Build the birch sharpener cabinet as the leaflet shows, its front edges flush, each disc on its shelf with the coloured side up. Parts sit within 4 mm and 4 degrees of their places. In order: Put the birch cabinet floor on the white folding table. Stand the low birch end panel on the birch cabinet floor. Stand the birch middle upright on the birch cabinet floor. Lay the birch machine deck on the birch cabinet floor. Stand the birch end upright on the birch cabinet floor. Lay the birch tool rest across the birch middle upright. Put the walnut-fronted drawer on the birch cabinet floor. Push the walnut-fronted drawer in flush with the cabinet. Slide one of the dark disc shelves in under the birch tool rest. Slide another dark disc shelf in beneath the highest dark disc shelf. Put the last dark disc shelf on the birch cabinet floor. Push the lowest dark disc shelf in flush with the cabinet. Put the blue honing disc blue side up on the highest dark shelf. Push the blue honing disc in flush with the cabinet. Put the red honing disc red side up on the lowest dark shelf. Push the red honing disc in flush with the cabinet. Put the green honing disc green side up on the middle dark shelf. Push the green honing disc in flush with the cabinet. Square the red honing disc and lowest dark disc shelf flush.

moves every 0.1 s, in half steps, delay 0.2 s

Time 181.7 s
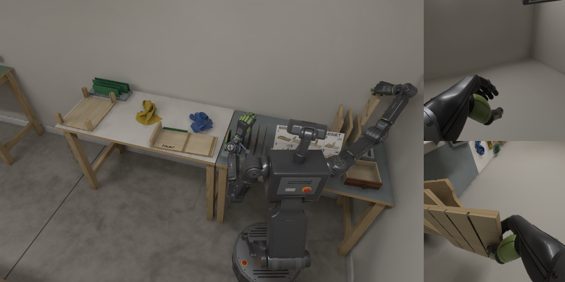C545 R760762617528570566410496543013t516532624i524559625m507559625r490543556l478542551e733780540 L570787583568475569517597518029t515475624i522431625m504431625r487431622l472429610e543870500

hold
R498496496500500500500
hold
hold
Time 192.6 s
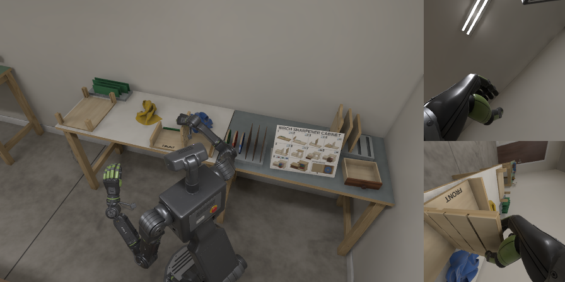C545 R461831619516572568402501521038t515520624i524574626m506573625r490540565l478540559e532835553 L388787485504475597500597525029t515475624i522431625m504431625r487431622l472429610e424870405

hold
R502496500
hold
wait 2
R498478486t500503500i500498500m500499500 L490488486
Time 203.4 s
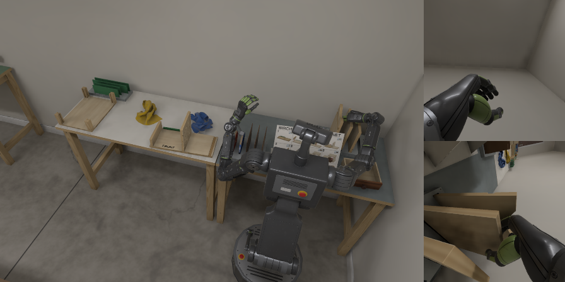C545 R740822622520570568404501528032t515524624i523570625m506570626r490540566l479539560e727818524 L572767597585474546523597512029t515475624i522431625m504431625r487431622l472429610e529859532

Rt500504500i500496500m500494499
Rt500504500i500496500m500495500
Rt499504500i500496500m500496500
Rt499499500i500496500m500501500
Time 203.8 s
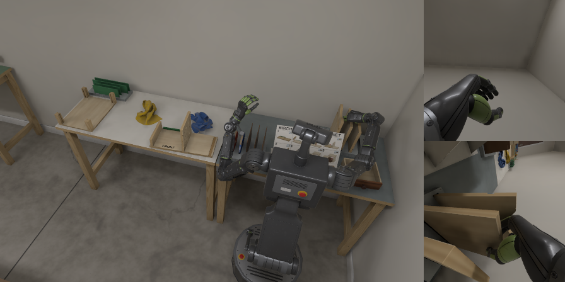C545 R740822622520570568404501528020t516529624i523566625m506563625r490540566l479539560e727818524 L572767597585474546523597512029t515475624i522431625m504431625r487431622l472429610e529859532

Ri500496501
Ri500496500
Rt500506499i500498499m500498499
Rt502517495i499494497m500492497r500500498l500500498
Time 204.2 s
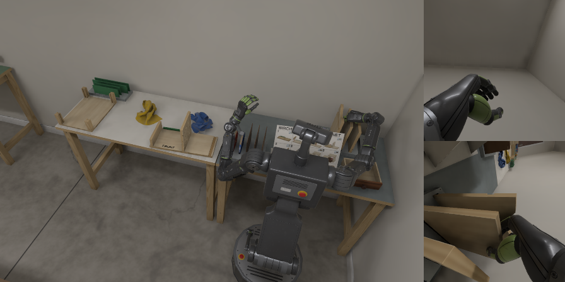C545 R739822622520570568404501528017t515529625i524561626m506562625r490540566l479539560e727818524 L572767597585474546523597512029t515475624i522431625m504431625r487431622l472429610e529859532

Rt503527491i498490496m500488495r500500497l501500497
Rt503527489i498486494m499487494
R500496496r500500497l501501497
Rm499487494r500500497
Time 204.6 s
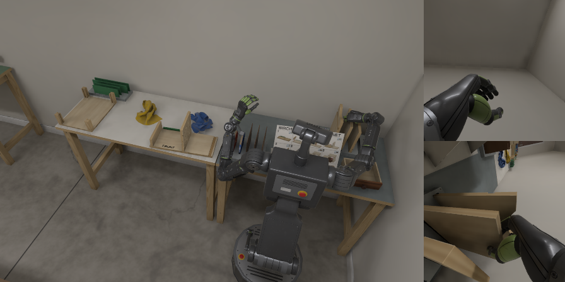C545 R740822622520570568404501528013t515532624i524560625m506561625r490540564l479539558e727818524 L572767597585474546523597512029t515475624i522431625m504431625r487431622l472429610e529859532

Ri497486495l500500498
Rr500500497l500500498
hold
R498486496r500501497l500501498
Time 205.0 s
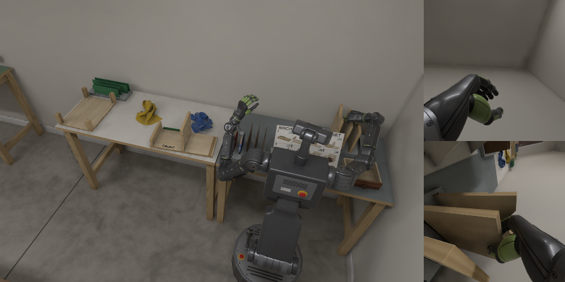C545 R740822622520570568404501528012t515533624i524560625m506560625r490540561l479540555e727818524 L572767597585474546523597512029t515475624i522431625m504431625r487431622l472429610e529859532

R498468496
R498446496
R498432494r499501499l500501498
R498418490
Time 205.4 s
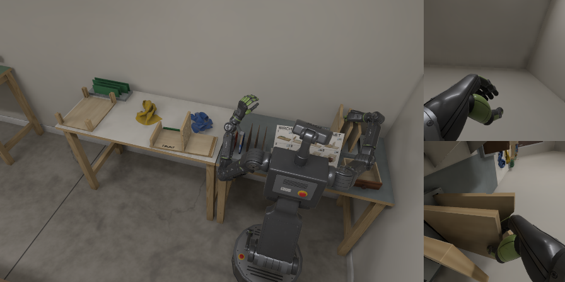C545 R740820622520571568404501528012t516533624i524560625m506560625r490541558l479541553e727817524 L572767597585474546523597512029t515475624i522431625m504431625r487431622l472429610e528859532

R498404484
R496394480r500501499
R496390478e494436516
R494390478
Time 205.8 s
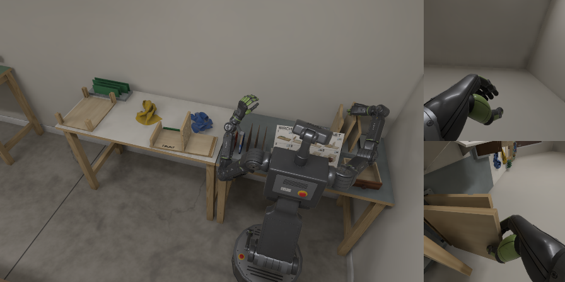C545 R740804620520570568404501528012t516533624i524561625m506560625r490541557l478542551e728807527 L572767597585474546523597512029t515475624i522431625m504431625r487431622l472429610e528859532

R488390478
R484390478
R482394478
R474394479t500525490m499487494r500501500
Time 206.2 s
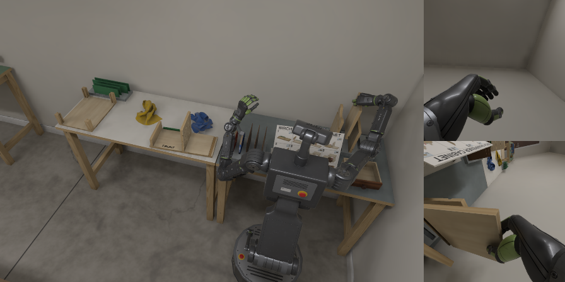C545 R739781616520570568404501528012t516533624i524561625m506560625r490542556l478542551e727792529 L572767597585474546523597512029t515475624i522431625m504431625r487431622l472429610e528859533

R466396479502502502500
R452402481
R436412483
R420432490
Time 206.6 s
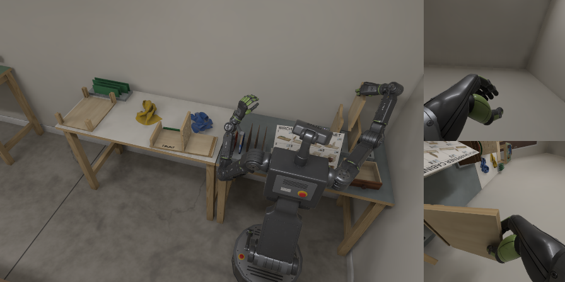C545 R734759612520570568404500528012t516533624i524560625m506560625r490543556l478542551e723775530 L572767597585474546523597512029t515475624i522431625m504431625r487431622l472429610e528859533

R406456496e468498525
R398482502
R396502508
R396514514
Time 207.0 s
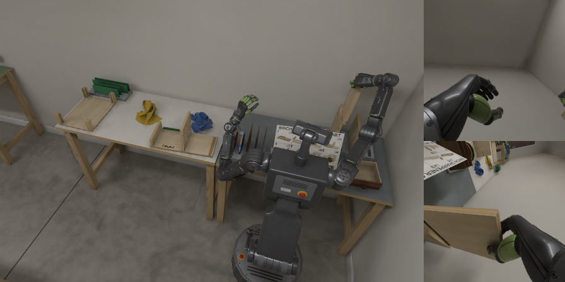C545 R714744611521570568404501529012t515533624i524560625m506560625r490543556l478542551e716770535 L572767597585474546523597512029t515475624i522431625m504431625r487431622l472429610e528859532

R400518516
R402514518
R404504522
R418494520e470486513
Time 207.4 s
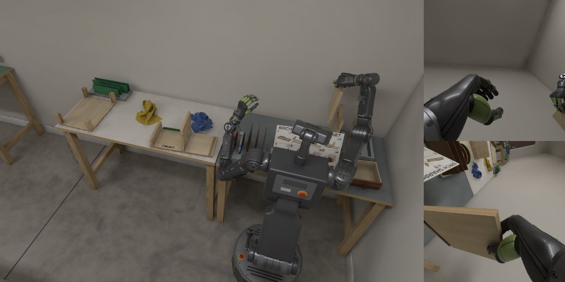C545 R692748615521570568404501529012t515533624i524560625m506560625r490543556l478542551e709776541 L572767597585474546523597512029t515475624i522431625m504431625r487431622l472429610e528859532

R440482515e482470500
R468480507e490472496
hold
R504494496
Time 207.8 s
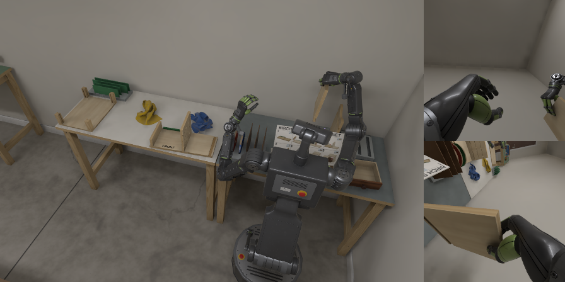C545 R677748619522570568404501529012t516533624i524561625m506560625r490543556l478542551e705773543 L572767597585474546523597512029t515475624i522431625m504431625r487431622l472429610e528859532

hold
R502494496
B499501500
B497505499
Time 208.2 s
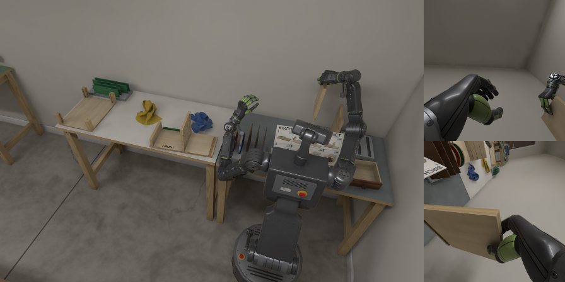C545 R676747620521570568404501529012t516533624i524560625m506560625r490543556l478542551e704772543 L572767597585474546523597512029t515475624i522431625m504431625r487431622l472429610e528859532

B494510498
B490515496
B486520495
B483524494
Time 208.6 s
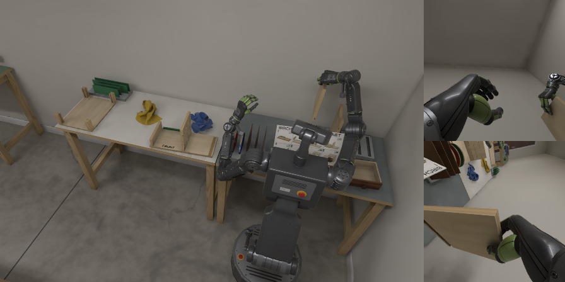C545 R675747619521570568404501530012t516533624i524560625m506560625r490543556l478542551e702771542 L571767597585474546523597512029t515475624i522431625m504431625r487431622l472429610e526859532

B480529494
B477533493
B474538491
B472542490
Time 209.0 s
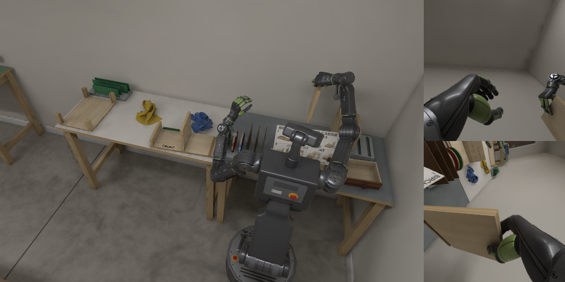C545 R664747614523570568405501531012t516533624i524560625m506560625r490543556l478542551e691772536 L560767593586474544523597512029t515475624i522431625m504431625r487431622l472429610e515859529

Rt500525490i498487495m499486493 B469545489
B467548489
B465551488
B464553488
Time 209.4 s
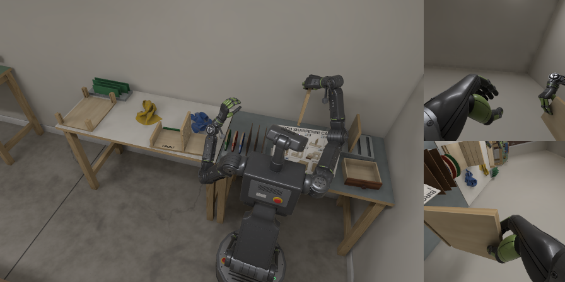C545 R647747606525570567406501534012t515533624i524560625m506560625r490543556l478542551e672772527 L543767589587474542523597511029t515475624i522431625m504431625r487431622l472429610e496859526

B462556487
B461557487
B460558486
B460560486
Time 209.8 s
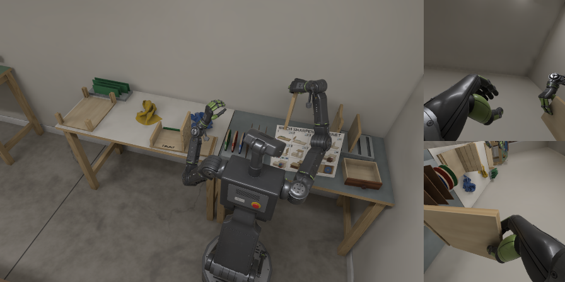C545 R625747596527570566407501537012t515533624i524560625m506560625r490543556l478542551e647772517 L520767583589474538524597510029t515475624i522431625m504431625r487431622l472429610e471859522

B460560486
B460560486
B460559486
B460558486
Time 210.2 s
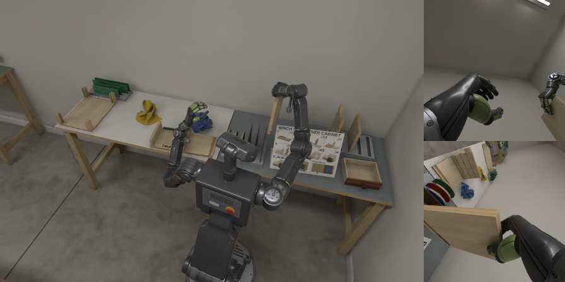C545 R599747586530570565409501541012t515533624i524560625m506560625r490543556l478542551e618772506 L494767577590474534524597509029t515475624i522431625m504431625r487431622l472429610e442859519

B461557487
B462556487
B464554488
B466550488
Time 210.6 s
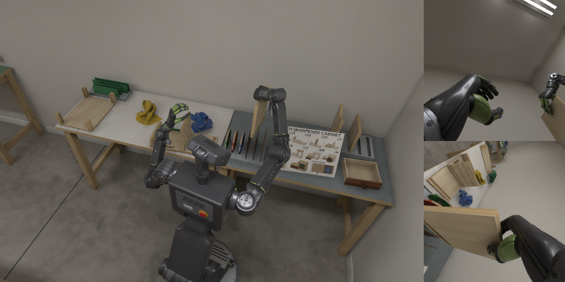C545 R574747578533570563411501545012t515533624i524560625m506560625r490543556l478542551e589772497 L468767573592474531525597508029t515475624i522431625m504431625r487431622l472429610e414859517

B467547489
B469545489
B472541490
B475537491
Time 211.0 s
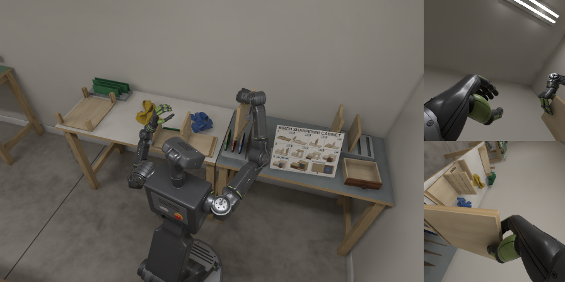C545 R551747571535570562413501549012t515533624i524560625m506560625r490543556l478542551e563772489 L445767571593474527525597507029t515475624i522431625m504431625r487431622l472429610e389859516

B477533493
B480529494
B483525494
B487519495
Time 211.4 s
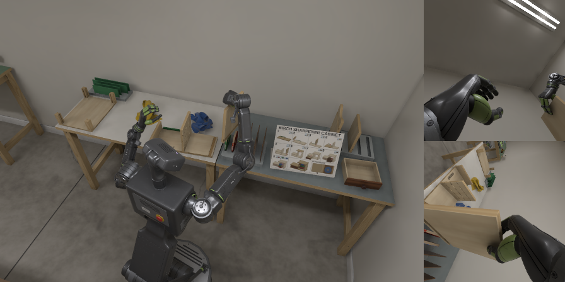C545 R534747567537570561414501551012t515533624i524560625m506560625r490543556l478542551e545772485 L428767569593474525525597506029t515475624i522431625m504431625r487431622l472429610e371859516

B490514497
B494509498
B497505499
hold
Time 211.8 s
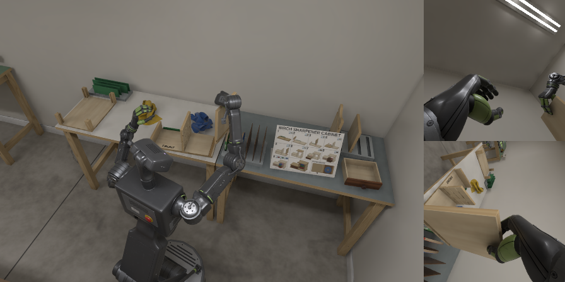C545 R525747565538570561415501552012t515533624i524560625m506560625r490543556l478542551e534772482 L419767569594474523525597506029t515475624i522431625m504431625r487431622l472429610e361859516

hold
hold
hold
R494512484 L510488498506494500500t500503500i499497500m500497500r500497500l500497500
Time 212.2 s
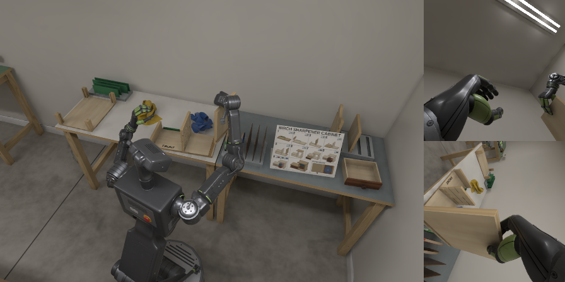C545 R524747565538570560415501552012t515533624i524560625m506560625r490543556l478542551e533772482 L418767569594474523525597506029t515475624i522431625m504431625r487431622l472429610e360859517

R490534478500498500500 L530482499512488500500t500509500i499491500m500491500r500491500l500491500
R486560486 L558486503514480504500
R478578496 L578496506516474510500
R470592503t500525490m499485492 L586518506514472516500
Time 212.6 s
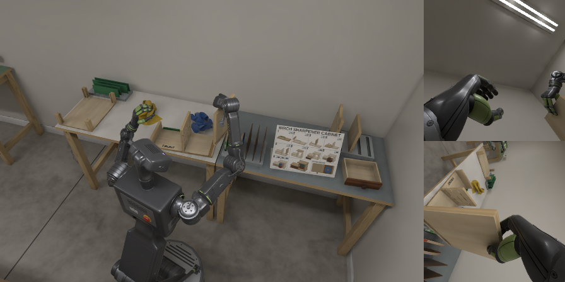C545 R523751563538570561414501552012t515533624i524560625m506560625r490543556l478542551e535776482 L421765569593473526525596511035t515478624i521428625m504428625r487427622l472425610e362858519

R468592503 L586540506510472522500
R466592503 L580558502507474526500
R464592501 L572572499505476528500
R466594501 L564582495503480530500e470494493
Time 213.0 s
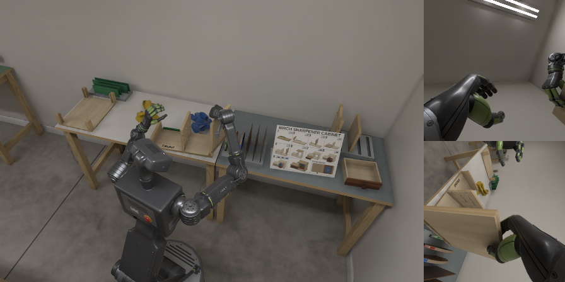C545 R517771564537570561414501552012t515533624i524560625m507560625r490543556l478542551e539793481 L440770572589481542510596524046t515484624i521422625m504423625r487422622l472420610e365857523

R468592503 L558586493503482532500e460484497
R470588505 L552590489503484532500e446468505
R472582505 L544594485503486532500e436450517
R476564502 L538596481503488534500e435434531
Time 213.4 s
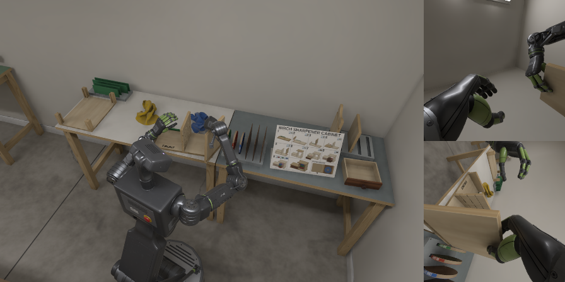C545 R510793565537570561414501551012t515533624i524560625m507560625r490543556l478542551e539809478 L454788572583499556484595527046t515484624i521422625m504423625r487422622l472420610e358855521

R482542498 L530596479505488534500e445426541
R490518496 L524598476505490534500e461432537
L517600470505492534500e477446530
L513598466507492536500e488462524
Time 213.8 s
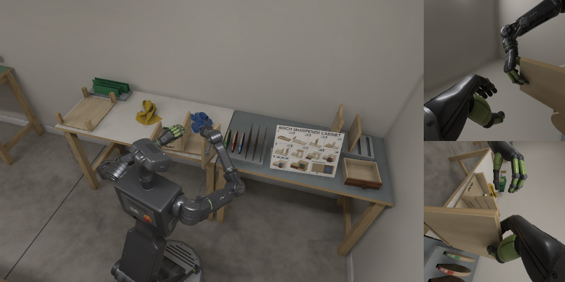C545 R505809567537570561414501551012t515533624i524560625m507560624r490543556l478542551e537819476 L462810569575517564458587526046t515484624i521422625m504423625r487422622l472420610e345843527

L509600464507494538500
L505596460507496538500
L501594454509498538500
L495588450511500536500
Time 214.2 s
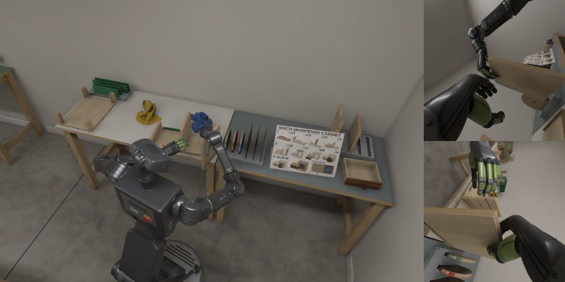C545 R504810567537570560414501551012t515533624i524560625m507560624r490543556l478542551e537820476 L465833563564532570435571527046t515484624i521422625m504423625r487422622l472420610e342834532

L493584450513502536500
L493576448513502536500
L495568446515504534500
L499556446519506532500e522508512
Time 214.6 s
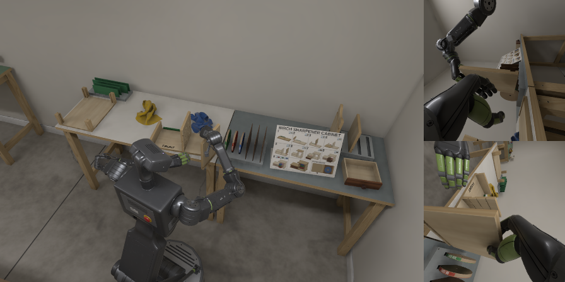C545 R504809567537570560414501551012t515533624i524560625m507560624r490543556l478542551e537820476 L464854553553543573418548531046t515484624i521422625m504423625r487422622l472420610e343834533

L503544448521508530500
L513524454525510526500
L525504457528510521500
L539474469532510513500
